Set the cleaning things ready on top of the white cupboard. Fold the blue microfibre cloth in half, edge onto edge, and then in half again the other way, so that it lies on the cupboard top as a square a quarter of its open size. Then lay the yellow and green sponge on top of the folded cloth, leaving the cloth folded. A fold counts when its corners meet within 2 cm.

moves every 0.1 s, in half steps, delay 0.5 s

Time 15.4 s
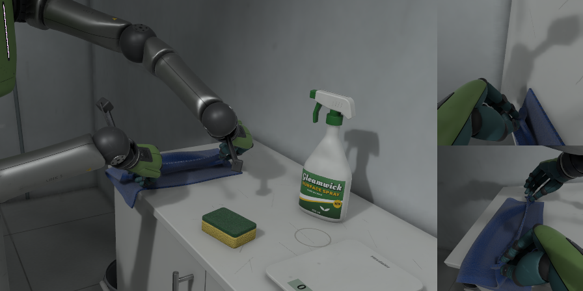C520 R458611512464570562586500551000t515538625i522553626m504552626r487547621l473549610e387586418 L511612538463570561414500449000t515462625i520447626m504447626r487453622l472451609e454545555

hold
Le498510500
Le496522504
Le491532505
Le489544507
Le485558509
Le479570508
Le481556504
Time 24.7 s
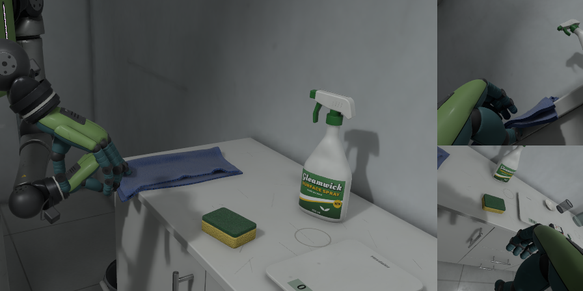C520 R452582429500600500598500519050t515514624i521579625m504579625r488580622l472582609e354544383 L450618516579538548468593481016t515472625i521440626m504442626r487440622l472438609e382611570

Lt500495499i500505499m501503499l500506500
Lt501490497i499507498m501505498
Lt501484495i499509497m501506497r500501500
Lt502480493i499511496m501507496
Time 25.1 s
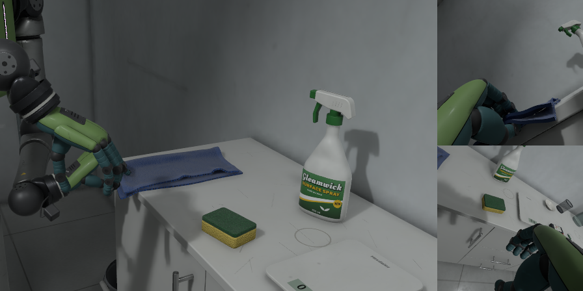C520 R452582429500600500598500519050t515514624i521579625m504579625r488580622l472582609e354544383 L450617516579538548468593481003t515466625i521447626m503450626r487448622l472445609e382611570

hold
Li498510496
hold
hold
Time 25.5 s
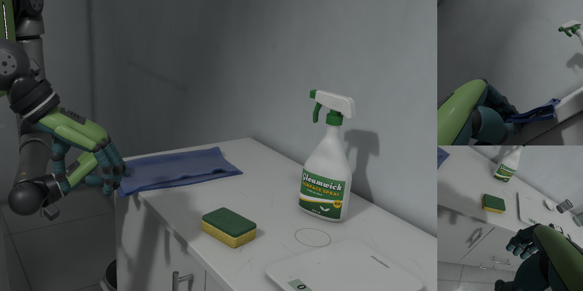C520 R452582429500600500598500519050t515514624i521579625m504579625r488580622l472582609e354544383 L450617516579538548468593481001t515466625i522449626m504451627r487453621l472451609e382611570

hold
L502490500495502508500
L506480503490502515500e481502506
L511470507488504521500e479502508
L515462510485504525500
L517458512483504528500
L519458512481504530500
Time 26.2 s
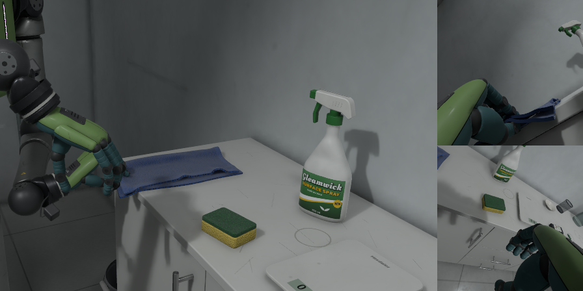C520 R452582429500600500598500519050t515514624i521579625m504579625r488580622l472582609e354544383 L450617516579538548467592481001t515466625i522450625m504451626r487453621l472451609e381611570

L523458514481504530500e508500497
L524458517481504530500e525498494
L526462517481502530500e543496494
L526464517481502532500e549494489
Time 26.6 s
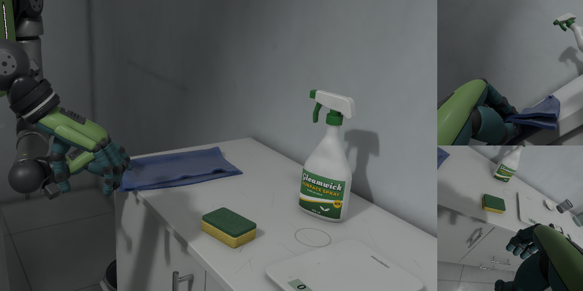C520 R452582429500600500598500519050t515514624i521579625m504579625r488580622l472582609e354544383 L453610517572556541451583472001t515466625i522451625m504451626r487453621l472451609e378611572

L530466517481502532500e557490490
L532468517481500530500e558488486
L536470520483500530500e563484490
L536472522481502530500e563482490
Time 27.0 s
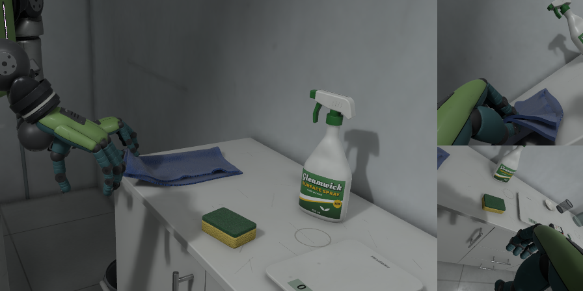C520 R452582429500600500598500519050t515514624i521579625m504579625r488580622l472582609e354544383 L457602520558576529433564463001t515467625i522451625m504451626r487453621l472451609e382611571

L540476524481502532500e557480490
L542484524481502532500e539482476
L548490527481502530500e526484464
L553498530481502530500e522484462
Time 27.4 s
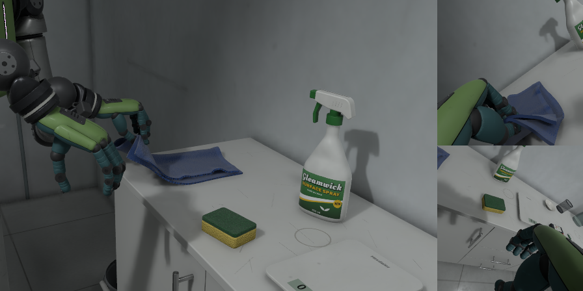C520 R452582429500600500598500519050t515514624i521579625m504579625r488580622l472582609e354544383 L463596523538591516420541456000t515467625i521451625m504452626r487453621l472451609e395608568

L559506534479502530500e529482469
L561514534479502530500e536478480
L561522534481502528500e540478486
L559528534481502526500
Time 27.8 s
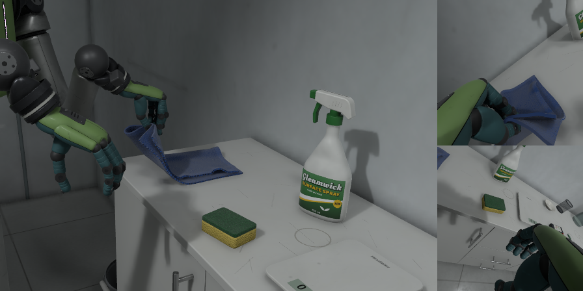C520 R452582429500600500598500519050t515514624i521579625m504579625r488580622l472582609e354544383 L471591528514599502413513453000t515467625i521451625m505452626r487453621l472451609e404604564

L561534536484502520500e542482524
L561538536489502511500e541488554
L559542536494500503500e533492568
L555544534e525494569
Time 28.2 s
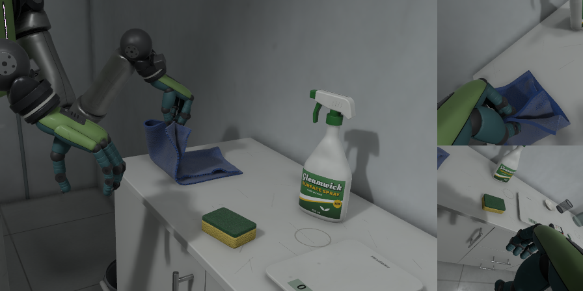C520 R452582429500600500598500519050t515514624i521579625m504579625r488580622l472582609e354544383 L483593534491599486412486455000t515467625i521452625m505452626r487453621l472451609e412600558

L546542527498500498500e518494560
L538536522496500498500e513494550
L528526517e509496535
L519518512e506496525
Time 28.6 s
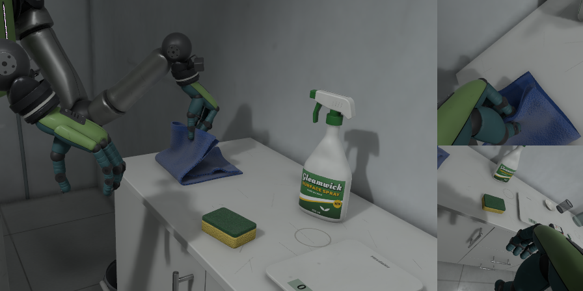C520 R452582429500600500598500519050t515514624i521579625m504579625r488580622l472582609e354544383 L496601542477594476414469459000t515467625i521452625m505452625r487453621l472451609e421596567

L509510507500498498500e503498514
L504504502
hold
hold
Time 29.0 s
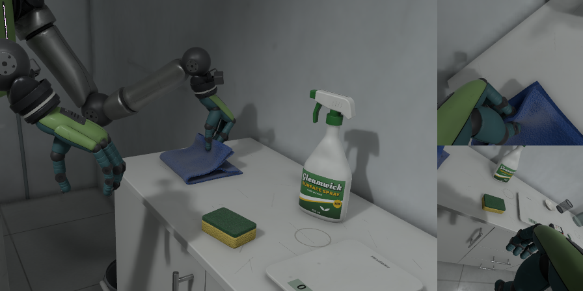C520 R452582429500600500598500519050t515514624i521579625m504579625r488580622l472582609e354544383 L505610547478594474414468459000t515467625i521452625m505452625r487453621l472451609e424595578

L501502492
L502502484e504496504
L501502488
hold
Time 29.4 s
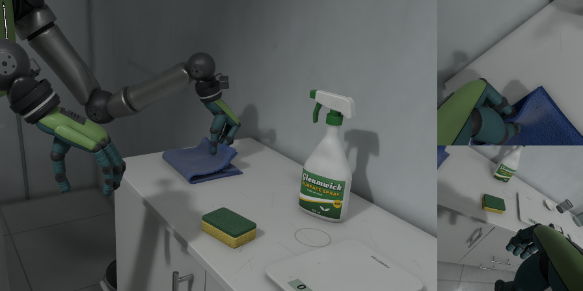C520 R452582429500600500598500519050t515514624i521579625m504579625r488580622l472582609e354544383 L507612548479594474414469459000t515467625i521452625m505452625r487453621l472451609e424595580

hold
hold
hold
hold
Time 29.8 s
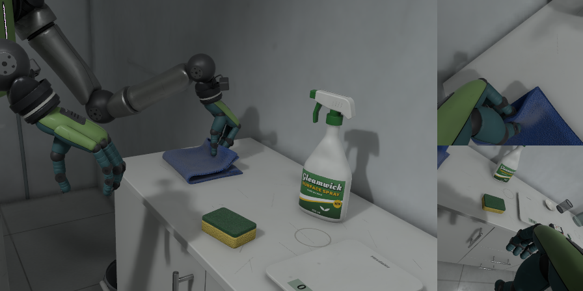C520 R452582429500600500598500519050t515514624i521579625m504579625r488580622l472582609e354544383 L508612546479594474414469459000t515467625i521452625m505452625r487453621l472451609e425594580

hold
hold
hold
hold
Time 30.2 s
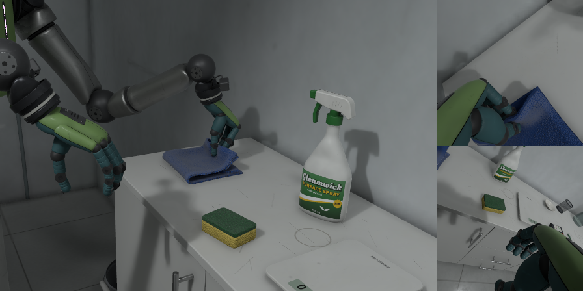C520 R452582429500600500598500519050t515514624i521579625m504579625r488580622l472582609e354544383 L508612546479594474414469459000t515467625i521452625m505452625r487453621l472451609e425594580

L500496500
L502490502t501487497i499500500m499497501r499493502l498493502e509492515
L506484503t500512502i501475504m498473504r498473505l496475503e514488522
L510480505t500535500i500458503m499458502r499457502l498456498e518486520
L510476505t501542498i500457500m501459499r499458498l501462495e520482522
L511470507t500529497r502473496e522478524
L512456505499496494500t500512498i500483497m501486497r502486497l503490495e520480516
L511444495499490490500i500489497l502493497
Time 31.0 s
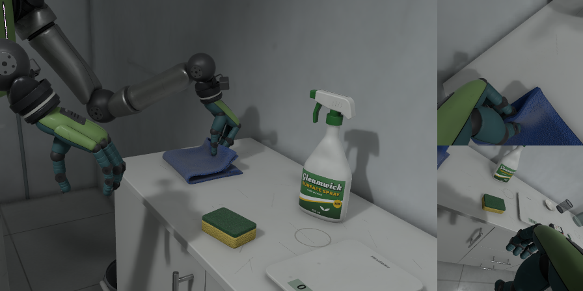C520 R452582429500600500598500519050t515514624i521579625m504579625r488580622l472582609e354544383 L508611547479594474414469459002t514467626i521450626m504449626r487448623l471447611e427593583

L506444464498486484500
L499456428498484482500e516488478
L492472403498486482500e523478488
L488490396497488486500e525474488
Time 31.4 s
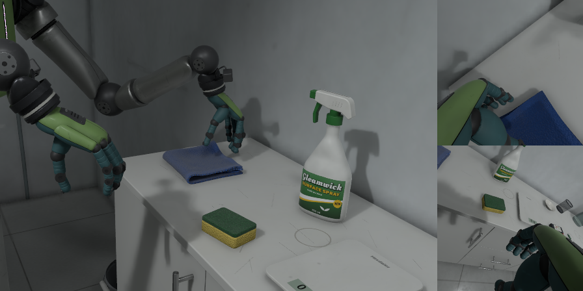C520 R452582429500600500598500519050t515514624i521579625m504579625r488580622l472582609e354544383 L510605548480594474414470458085t515506625i521408628m504404627r486402623l470405607e431589587

L487500394497488488500e526472479
L487502392499488488500e531466471
L487502392499490488500e530464461
L487502394497490488500e516476439
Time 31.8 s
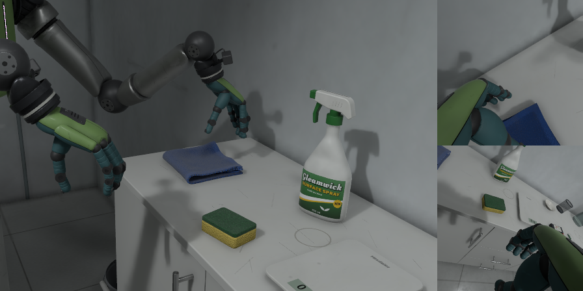C520 R452582429500600500598500519050t515514624i521579625m504579625r488580622l472582609e354544383 L511594537494596471416480450091t515507624i521403627m504399625r487398622l472399604e435585583

L485502390497488488500e504486420
L487502392497488488500
L491508391497488486500e497476413
L497514395497490486500e508458424
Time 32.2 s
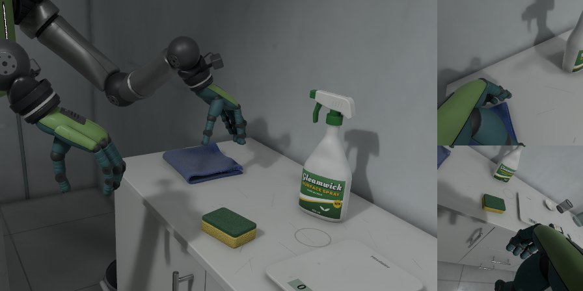C520 R452582429500600500598500519050t515514624i521579625m504579625r488580622l472582609e354544383 L509594514506595471419488442091t515507624i521403627m504399625r487398622l472399604e441578577

L506524400499492490500e511442427
L513532409499494494500e508436424
L518532425498496496500e501440430
L518530443498498496500e492450437
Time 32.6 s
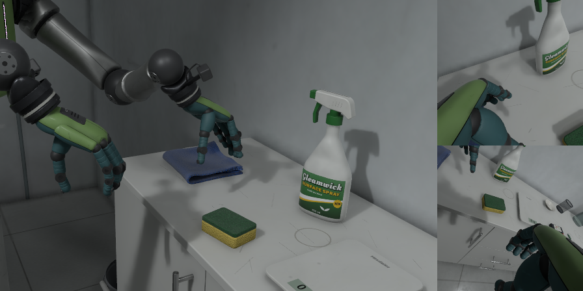C520 R452582429500600500598500519050t515514624i521579625m504579625r488580622l472582609e354544383 L506595490518594470424494436091t515507624i521403627m504399625r487398622l472399604e442574558

L514524459e489462449
L511516473e490470461
L505508486500500500500
L502502496
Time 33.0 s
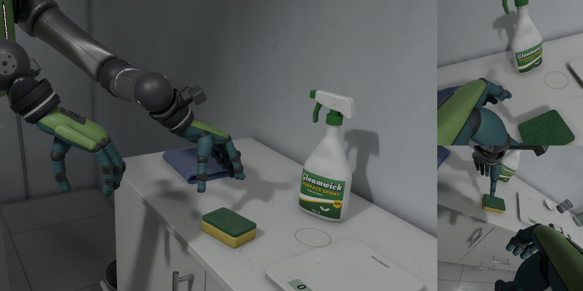C520 R452582429500600500598500519050t515514624i521579625m504579625r488580622l472582609e354544383 L508600468526592471428499431091t515507624i521403627m504399625r487398622l472399604e443561541

hold
hold
L500510500500498500500t500498500m500502500r500502500
L500522500t500496500i500498499m500505500r500504500l500501501e495498491
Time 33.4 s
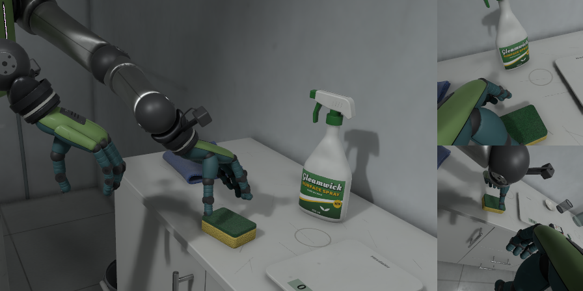C520 R452582429500600500598500519050t515514624i521579625m504579625r488580622l472582609e354544383 L511605460528591471428500430091t515507624i521403627m504399625r487398622l472399604e441554533

L500532498t500496500i500498499r500504500e495496491
L502536500r500503500l500502501e493498489
L502532500i500496498l500503501e493500489
L500526500e493500491
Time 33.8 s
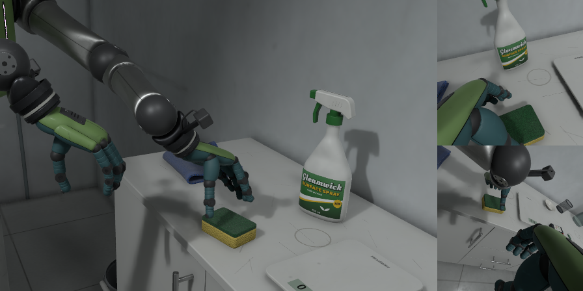C520 R452582429500600500598500519050t515514624i521579625m504579625r488580622l472582609e354544383 L512606460528591471429500430091t515507625i521403627m504399625r487399622l472399604e440554532

L500518500t500499500i500492498
L500510500t500494501i500495499m500502500
L500504500t500501500i500497499m499500500
Lt500502500m500499500
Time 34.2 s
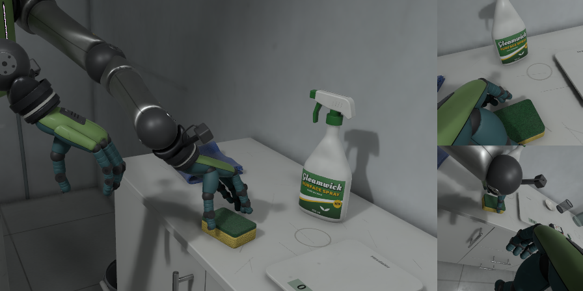C520 R452582429500600500598500519050t515514624i521579625m504579625r488580622l472582609e354544383 L512613460528591471429500430083t515503625i521405627m504404625r487403622l472403606e439554530

Li500502499m500499500
Li500502500
Lt500499500i500498500r500503500l500498499
Lt500499500i500501500m500502500r500502500l500503501
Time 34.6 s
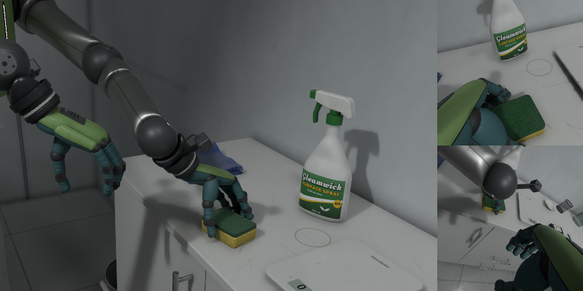C520 R452582429500600500598500519050t515514624i521579625m504579625r488580622l472582609e354544383 L512616460528591471429500430082t515500625i521400626m504405625r487403622l473406608e438554529

Lt500494500i500508500m500507500r500507500l500509502
Lt500490500i500510500m500512500r500511500l499506501
Lt500490500i500508499m500512500r500512500l499501500
Lt500491500i500508500m500510500r500505500l499497498
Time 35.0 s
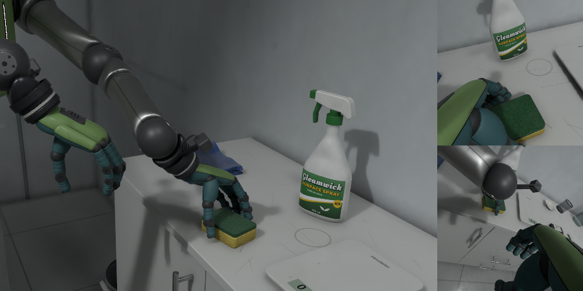C520 R452582429500600500598500519050t515514624i521579625m504579625r488580622l472582609e354544383 L512616460528591471429500430085t515503625i521401626m504404625r487404622l473407608e438554529

Lt500492500i500509500m500505500r500505500l499497498
Lt500499500i501500500m500501500l499500498
Lt500495499i500501499m500503499r500504500l499502498
Lt500490499i500503499m500504499r500504500
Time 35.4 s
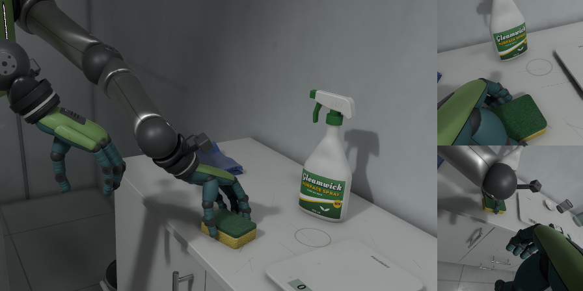C520 R452582429500600500598500519050t515514624i521579625m504579625r488580622l472582609e354544383 L512616460528591471429500430066t515494625i521411626m504415625r488415622l473417611e438554529

Lt500488499i500505500m500505499l500502499
Lt500488499i500506500m500506500r500505500l500503500
Lt500489499i500506500m500507500r500506500l500504500
Lt500490499i500506500r500506500l500504500
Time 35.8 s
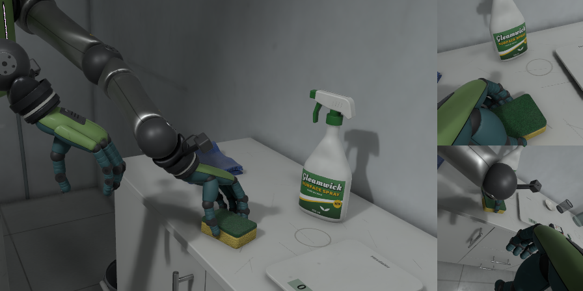C520 R452582429500600500598500519050t515514624i521579625m504579625r488580622l472582609e354544383 L512616460528591471429500430059t515491625i521416626m504418625r487419622l473419610e438554529

Lt500493499m500506499r500506500l500504500
Lt499495500l500503500
Lt499496500i500502500r500505499l500503500
Lt499496500m500503500
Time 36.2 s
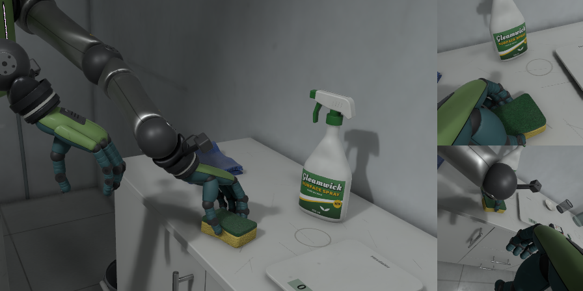C520 R452582429500600500598500519050t515514624i521579625m504579625r488580622l472582609e354544383 L512616460528591471429500430048t516484624i521420625m504423625r487423622l472422609e438554529

Lt499496500
Ll500501500
L500498502t499496500i500501500
L499482506
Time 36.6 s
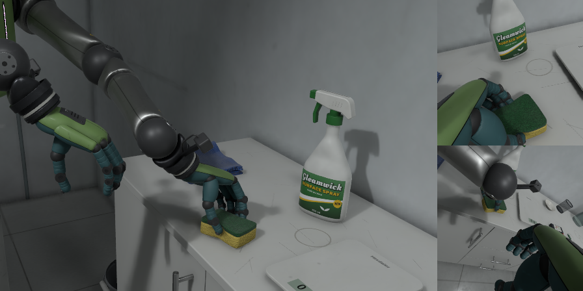C520 R452582429500600500598500519050t515514624i521579625m504579625r488580622l472582609e354544383 L512616460528591471429500430046t516485625i521422626m504426625r487427622l472427609e438554529

L499462514
L495442528500502500500
L494430542500504500500e556474580
L490436563500506500500t499495500e558470598
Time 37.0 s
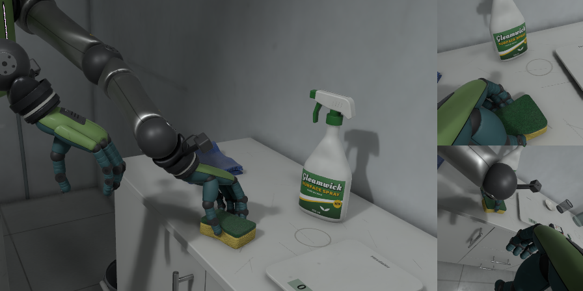C520 R452582429500600500598500519050t515514624i521579625m504579625r488580622l472582609e354544383 L512615460528591471429500430048t516487625i521422626m504426626r487428622l472428609e438554529

L486452579500508500500e551482612
L483472591500508500500e536496618
L482488599500510500500t500495499e524504619
L482498601502510502500
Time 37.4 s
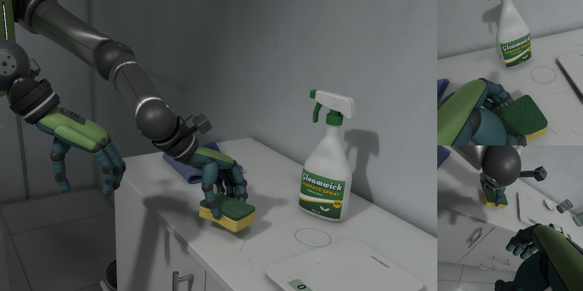C520 R452582429500600500598500519050t515514624i521579625m504579625r488580622l472582609e354544383 L511604466528591470428500431048t516488625i521422626m504426626r487428622l472428609e447552541

L482500603502510502500
L482500601500508502500
L484500599500508500500
L482502601500508500500
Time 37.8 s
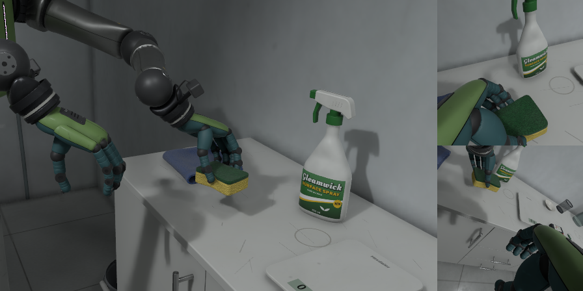C520 R452582429500600500598500519050t515514624i521579625m504579625r488580622l472582609e354544383 L507597484527591469424500435049t516489625i521422626m504426626r487428622l472428609e455550566

L482502599500510500500
L484504599500510502500
L482510597502510502500e463486603
L483524587502508500500e463488587
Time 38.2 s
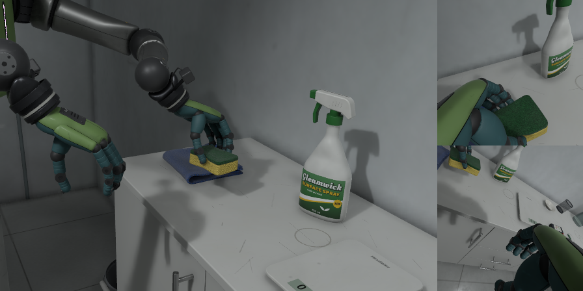C520 R452582429500600500598500519050t515514624i521579625m504579625r488580622l472582609e354544383 L503596506525591467420500440050t516489625i521422626m504426626r487428622l472428609e455552591

L487536573500504500500e463498569
L490544555
L494546538
L496538522
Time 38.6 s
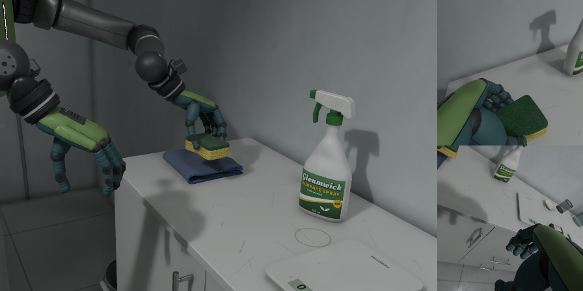C520 R452582429500600500598500519050t515514624i521579625m504579625r488580622l472582609e354544383 L499597528522591466415500447050t516489625i521422626m504426626r487428622l472428609e448550615

L499528514
L499516506
hold
hold
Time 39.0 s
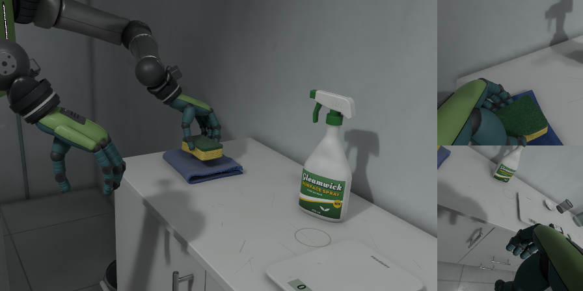C520 R452582429500600500598500519050t515514624i521579625m504579625r488580622l472582609e354544383 L497606541521591465414500448050t516489625i521422626m504426626r487428622l472428609e441552626

hold
Lt499496500i500499500m500499500r501500500l500498501
Lt499503500i500492500m500491500r500491501l500491501
Lt499510500i500486500m500482500r500481500l500482499
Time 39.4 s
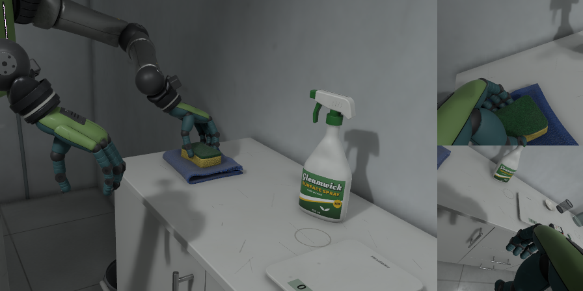C520 R452582429500600500598500519050t515514624i521579625m504579625r488580622l472582609e354544383 L496610543521591465415500448050t516489625i521422626m504426626r487428622l472428609e439553627

Lt499512500i500486500m500482500r500480499l501482497
Lm500487499r500485499
Lm500495499r500494499
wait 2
L500498500
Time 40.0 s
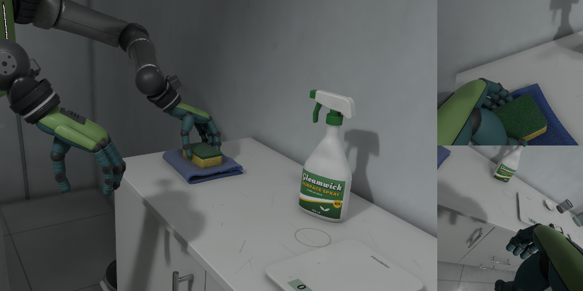C520 R452582429500600500598500519050t515514624i521579625m504579625r488580622l472582609e354544383 L496610543521591465415500448073t515498625i521409626m504410626r487410622l472411609e439553627

L500496500
L500490500
L500484500
L500472500502500502500
L500456500508500505500
L494440501511500507500e517466494
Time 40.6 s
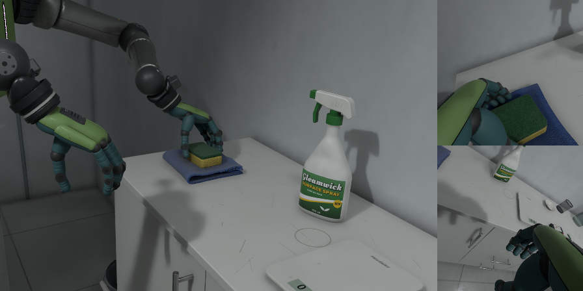C520 R452582429500600500598500519050t515514624i521579625m504579625r488580622l472582609e354544383 L496610543521591465415500448082t515502625i521405626m504405625r487404621l473407607e439553627

L481426504513500507500e519456496
L465424511519500510500
L450434517523500514500
L438444520524500517500
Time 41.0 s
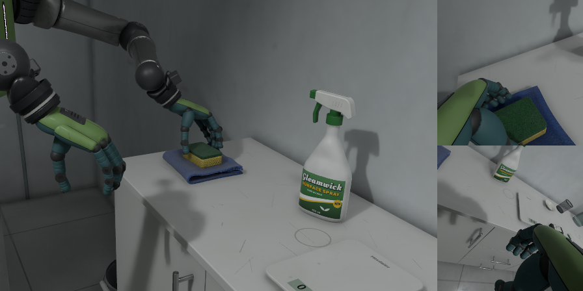C520 R452582429500600500598500519050t515514624i521579625m504579625r488580622l472582609e354544383 L496605543520592466415500448082t515502625i521405626m504405625r487404621l473407607e440550627

L429456525525500515500
L431466523521500512500e508466499
L438472520517500512500e508450499
L450478517513500509500e508446499
